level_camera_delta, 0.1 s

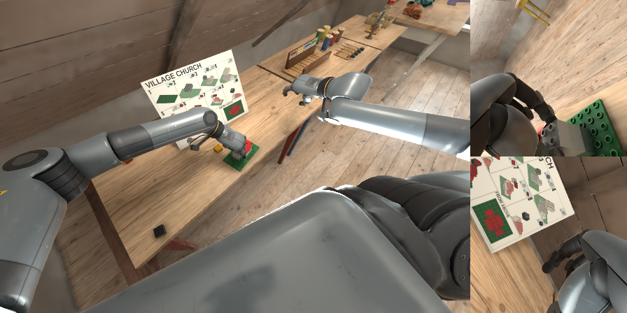R 239 403 542, 4 84 53, -78 -31 55, 36, tips 17 10 123, 27 82 125, 6 43 75, -13 40 66. L 13 538 373, 22 94 27, -92 10 38, 14, tips 15 -24 123, 25 -64 125, 6 -45 64, -14 -43 56. Camera 602, 0 84 54, 100 0 0

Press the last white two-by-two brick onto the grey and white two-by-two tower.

R500501502500500500500t499500500i500500500m500500500r500500499 L501509500499500500487t504474491i497527488m500500500r500500500
